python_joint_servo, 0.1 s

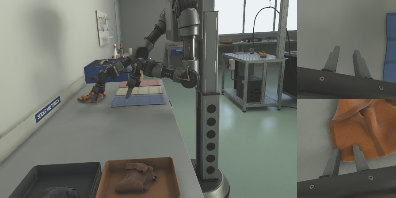R joints 38 -12 -14 31 26 -46 17, 680 -150 841, 43 -17 -89, -37 -93 0, 29. L joints -6 6 -20 119 -1 -89 10, 415 164 936, 37 -7 -93, -20 -98 0, 30. Torso joints 940. Base. Camera 339 1625 1321, -3 -96 -27, -100 5 -5
right.servo_j([0.670, -0.217, -0.236, 0.534, 0.459, -0.801, 0.289])
right.gripper.move(0.029)
left.servo_j([-0.103, 0.108, -0.350, 2.071, -0.012, -1.560, 0.182])
left.gripper.move(0.030)
torso.move(0.940)
base.move(0.000, 0.000, 0.000)

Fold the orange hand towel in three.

right.servo_j([0.675, -0.216, -0.233, 0.512, 0.449, -0.784, 0.300])
right.gripper.move(0.023)
left.servo_j([-0.100, 0.105, -0.347, 2.068, -0.012, -1.561, 0.179])
